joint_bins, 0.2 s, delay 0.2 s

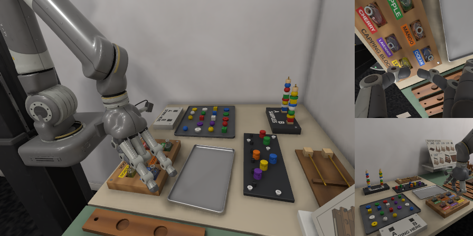R joints -8 -2 -30 136 -16 50 1, 381 -135 64, 4 -3 -100, 83 -56 5, 14, tips 0 -20 160, 30 122 159, 0 17 160, -30 125 157. Torso joints 610. Base. Camera 606 -521 391, -20 88 -43, 98 17 -11

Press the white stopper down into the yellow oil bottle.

128 151 130 103 139 135 145 30 128 135 120 128 128 128 128 128 128 128 128 128 128 128 128 128
